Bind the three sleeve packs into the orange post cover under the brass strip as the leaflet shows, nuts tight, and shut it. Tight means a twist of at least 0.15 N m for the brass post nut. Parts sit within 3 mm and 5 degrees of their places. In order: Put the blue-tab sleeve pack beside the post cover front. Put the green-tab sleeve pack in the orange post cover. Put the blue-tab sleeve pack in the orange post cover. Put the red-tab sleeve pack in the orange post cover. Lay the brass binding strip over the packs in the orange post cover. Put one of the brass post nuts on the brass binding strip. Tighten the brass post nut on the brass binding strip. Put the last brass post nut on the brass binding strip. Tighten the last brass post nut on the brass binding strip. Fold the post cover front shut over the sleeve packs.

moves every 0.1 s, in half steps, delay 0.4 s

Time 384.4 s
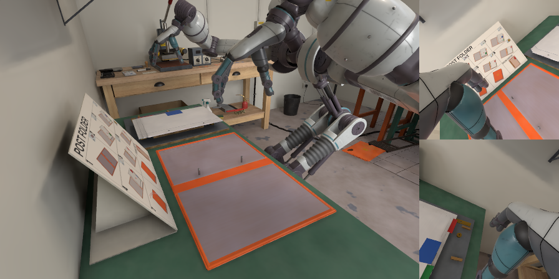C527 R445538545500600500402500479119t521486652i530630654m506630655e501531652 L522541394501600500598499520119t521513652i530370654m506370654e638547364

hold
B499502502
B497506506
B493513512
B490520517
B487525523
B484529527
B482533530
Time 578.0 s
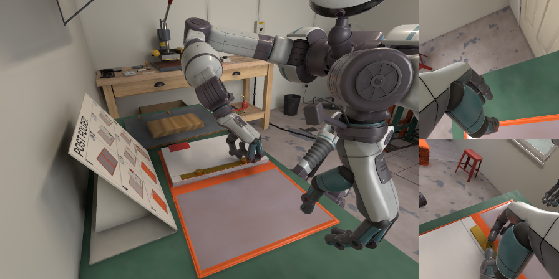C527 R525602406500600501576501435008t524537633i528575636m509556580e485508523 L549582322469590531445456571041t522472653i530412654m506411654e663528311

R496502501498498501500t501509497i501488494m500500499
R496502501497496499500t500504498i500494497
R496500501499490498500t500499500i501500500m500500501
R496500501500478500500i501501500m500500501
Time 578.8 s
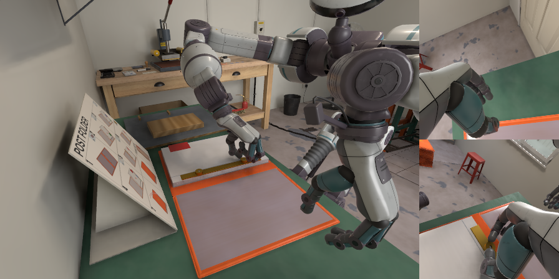C527 R525602406500600500581500441009t524537633i528576636m509556580e485510522 L549582323469590531445456571041t522472653i530412654m506411654e663528311

R504496499503382501500t500497500i498507499m500499506
R504496500503382503500t500500501i498505500m500499509
R505500502503384503500m500499509
R502500499503384503500i499499500e527486407
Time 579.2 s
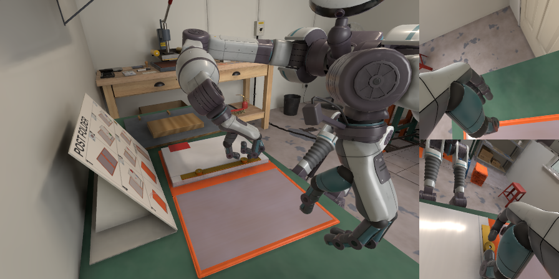C527 R525601406501600498599500511014t524533633i528578635m509555580e484518505 L549582323469590531445457571041t522472653i530412654m506411654e663528311

R503500501502382506500t500501500m500500503
R501500502502382506500m500501502
R501498502501382504500e520474456
R501498502500384504500
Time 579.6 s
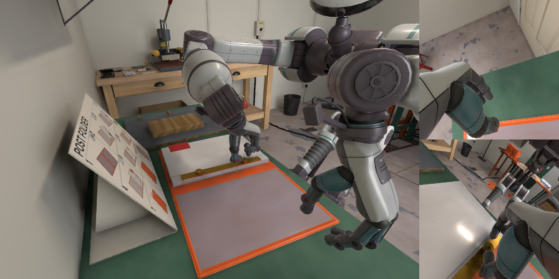C527 R526601407502600499558500582015t524533633i526583635m509554591e488518485 L549582323469590531445456571041t522472653i530412654m506411654e663528311

R499498503500384504500e510464492
R498496501500382504500
R498500501500382504500e499460526
R499506503499384503500
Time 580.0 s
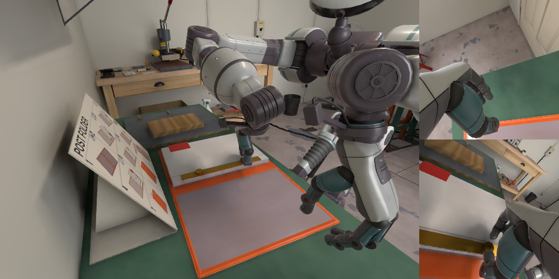C527 R526601407502600500477501597015t524534633i526583635m509555593e492514477 L549583323469590531445456571041t522472653i530412654m506411654e663529311

R496504501497384503500e488466566
R496502500496382501500
R498504501496382501500e480476608
R498502501496390501500
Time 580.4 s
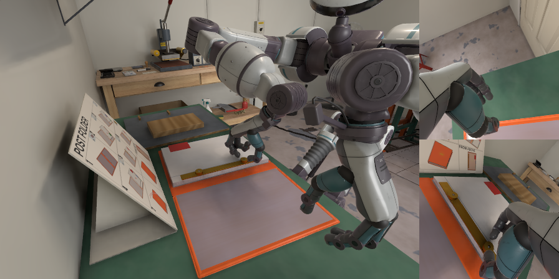C527 R525602407501600501412500548015t524534633i526583635m509555593e492507482 L549583323469590531445456571041t522472653i530412654m506411654e663528311

R501500502496430501500
R500498500496472500500
hold
hold
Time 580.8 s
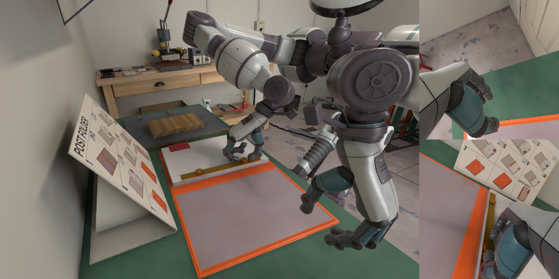C527 R524603407500600502405500468015t524534633i526583635m509555593e488502501 L549582323469590531445456571041t522472653i530412654m506411654e663528311

R497502499t500501500i500498500
R497502497500502500500t500504500i501495500
R497500497500504500500
R499500496500506500500t500504500i501495500
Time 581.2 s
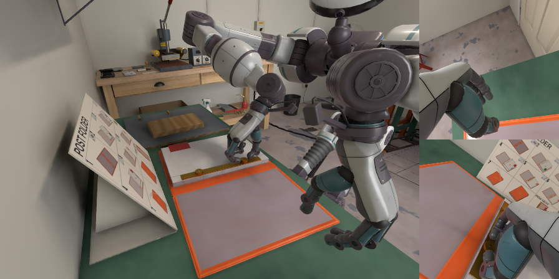C527 R524603407500600500410500456015t524534633i526583635m509555593e487502506 L549582322469590531445456571041t522472653i530412654m506411654e663528311

R499500498500508500500t500498499i500495500
R500500500500510500500i500495500
R500500500500516500500i500495500
R502502499500530500500t500502500i500498499e506496464
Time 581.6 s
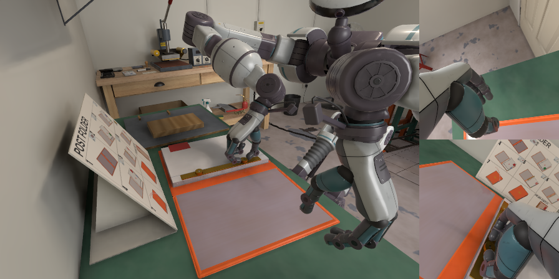C527 R524603407500600500409500458011t524535634i527577635m509555593e487503505 L549582323469590531445456571041t522472653i530412654m506411654e663528311

R503502501502562499500t501504499m500499498
R504502500502594499500t501505499i501498498m500499497
R504504499502612499500i501496498m500500496e520520399
R504504499502614499500e538482396
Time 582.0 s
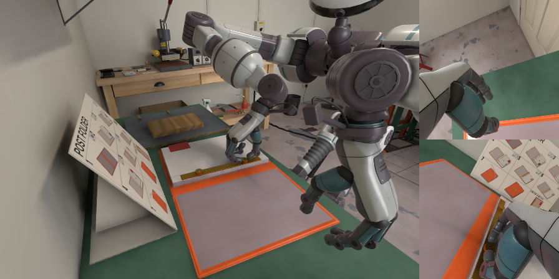C527 R524603407500600500404500471010t524534633i527573635m509555593e488503501 L549582323469590531445456571041t522472653i530412654m506411654e663528311

R503504497504614500500i501494498m500500497e544458407
R503504497504616500500t501503499i501493497e532480431
R503504497504616499500
R503504497503616497500t500504499i501492496m500500498e498534482
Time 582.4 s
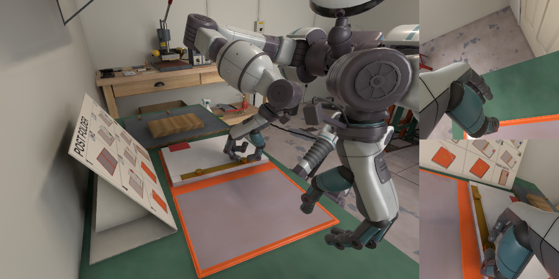C527 R525603407501600498410501543008t524537632i527575635m509554589e492504483 L549582323469590531445456571041t522472653i530412654m506411654e663528311

R502504495503614497500t500505499i501491496m500500498
R502504495502614499500m500501497e487530511
R500504496501616497500t501506498i502490495
R500504494501616497500
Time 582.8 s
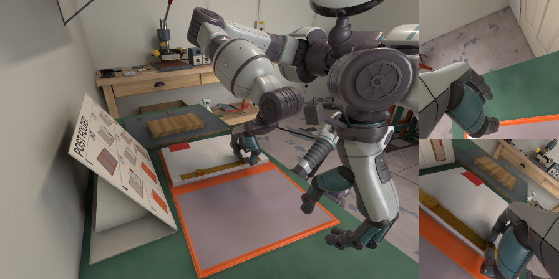C527 R525602407500600499471501596007t524537632i527575636m509554587e495504474 L549582323469590531445456571041t522472653i530412654m506411654e663528311

R498504494501616497500
R496504495499614498500t500507498i502488495m500500498
R495504498499614496500
R493504498497616497500t500508498i502487494m500500498
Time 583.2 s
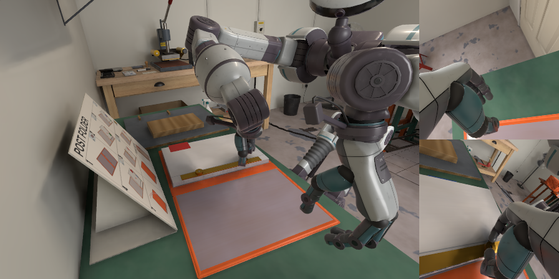C527 R526602406499600500551501586008t524537632i527575636m509555584e492510480 L549582323469590531445456571041t522472653i530412654m506411654e663528311

R493504498497616497500t501509497i502487493m500500498e483490611
R491504499497616497500
R492504501497616497500t501510496i503486492m500500498
R492504501497608497500
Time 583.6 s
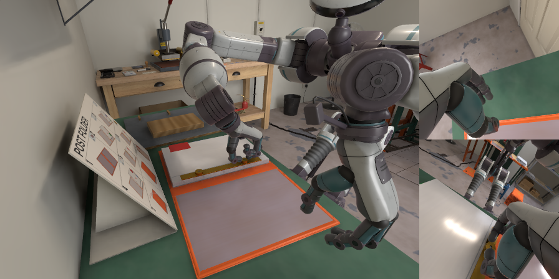C527 R526603406499600501598501521008t524537633i527575636m509555582e486512498 L549582323469590531445456571041t522472653i530412654m506411654e663528311

R494502502497568497500
R495502504497526497500
hold
hold
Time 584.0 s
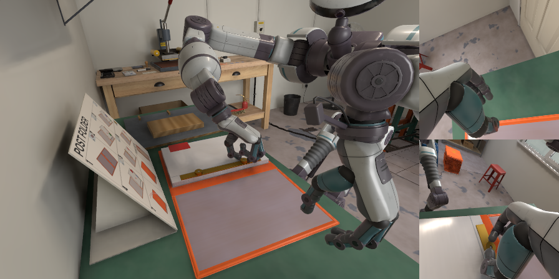C527 R525603405499600501582501443008t524537632i527575636m509555580e487503518 L549582323469590531445456571041t522472653i530412654m506411654e663528311

R500500500500500500500
hold
hold
hold
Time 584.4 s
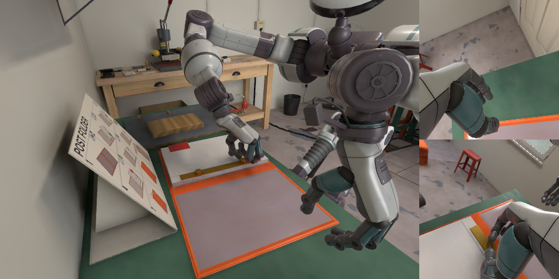C527 R525603405500600500575500434007t524537632i527575636m509555579e487501520 L549582322469590531445456571041t522472653i530412654m506411654e663528311

R498502501498498501500t501509497i502488494
R496502501498496501500t501504499i501495498
R496502501498490501500t500499500i500501500
R498502501500478500500
R500500500500442500500i500501500
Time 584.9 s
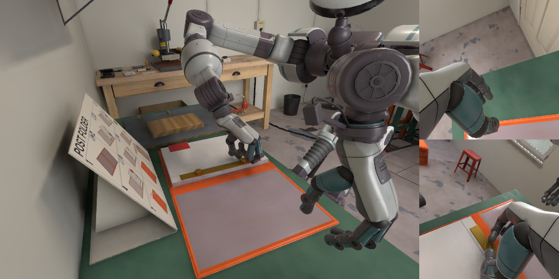C527 R525603405500600501575500434007t524537632i527575636m509555579e487501520 L549582323469590531445456571041t522472653i530412654m506411654e663528311

R500496500501406502500t500498500i500501500
R502494499503388501500t500497500i500502499e497542401
R504492499503384501500t500495500i499506499m500499503
R506494498503382501500t500497501i499506499m500499507e515510386
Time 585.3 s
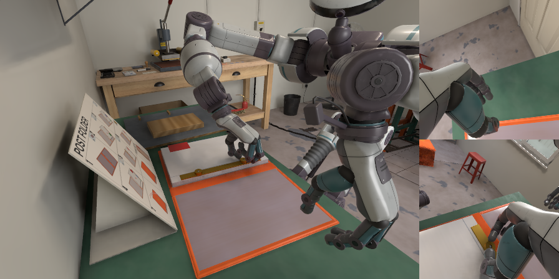C527 R525603406500600500583500445009t524537632i527576636m509555579e486506518 L549582323469590531445456571041t522472653i530412654m506411654e663528311

R504498500503382501500t500499501i499504500m500500507
R504500500503382503500t500501501i499501500m499500508
R503502501504384505500m499500507e529488406
R503500501504382505500t500501500i500499500
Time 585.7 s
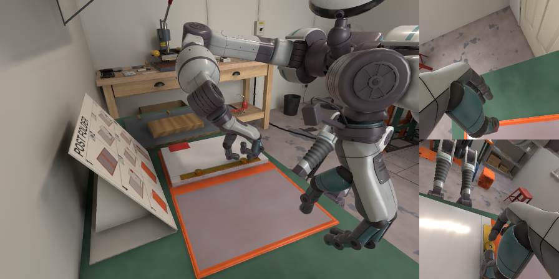C527 R525601406500600498598500521015t524533632i527581636m509554581e486513498 L549583322469590531445456571041t522472653i530412654m506411654e663529311

R503498501501382504500e526478439
R501498502501382504500
R499498503500384504500m500500501e518468474
R498498501500384504500
